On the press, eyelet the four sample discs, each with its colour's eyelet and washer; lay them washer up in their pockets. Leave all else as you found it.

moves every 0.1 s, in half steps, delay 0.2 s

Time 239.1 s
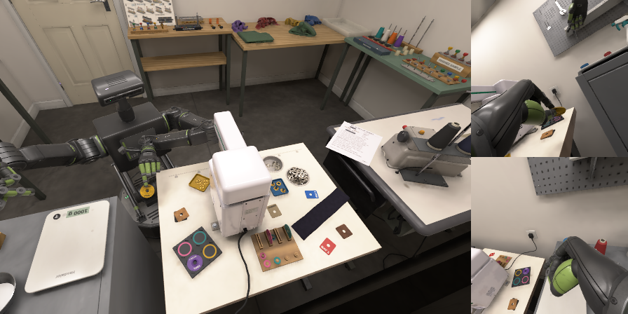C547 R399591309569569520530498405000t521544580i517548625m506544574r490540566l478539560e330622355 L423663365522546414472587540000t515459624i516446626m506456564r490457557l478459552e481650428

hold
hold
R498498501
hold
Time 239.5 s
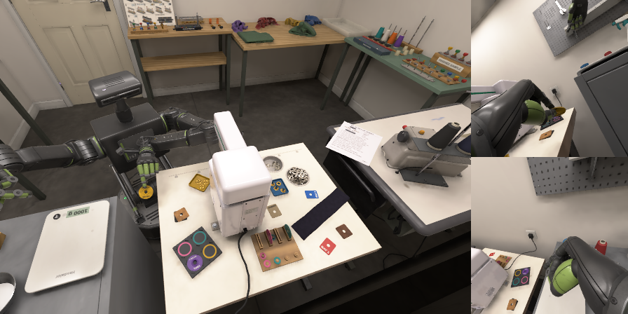C547 R399590309569570520531498405000t521544580i517548625m506544574r490540566l478539560e329622353 L422662364522546414471587539000t515459624i516446626m506456564r490457557l478459552e479650428

hold
hold
Lt502493498i501509497
hold
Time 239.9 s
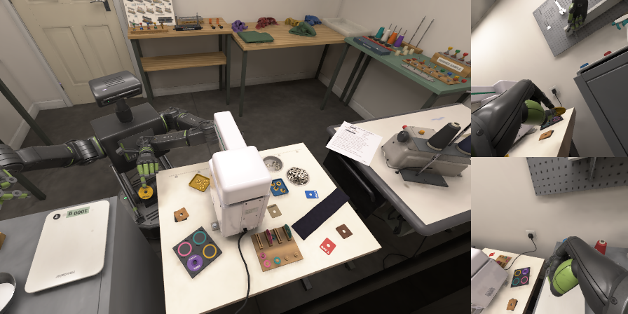C547 R398591308569569521530498405000t521544580i517548625m506544574r490540566l478539560e329622353 L422663364522546414471587539000t515459624i516446626m506456564r490457557l478459552e479650427

hold
L514498489504496502500
L532496475509492504500
L552496458514488503500e517500520
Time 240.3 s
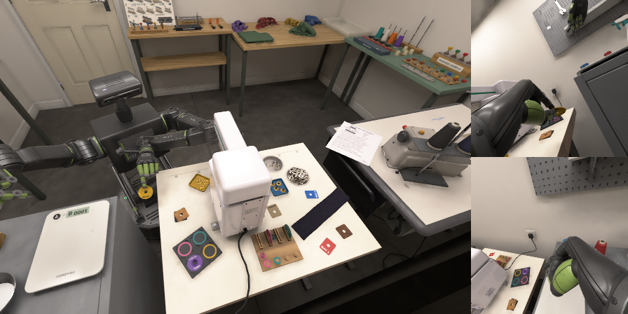C547 R398591308569569520530498405000t521544580i517548625m506544574r490540566l478539560e329622353 L422663364522546414471587540000t515459625i516447626m506456564r490457557l478459552e479650427

L565496445518484506500e517498520
L572496438519480507500e514500515
L576496436521480508500e508502509
L577494435521480508500e502500503
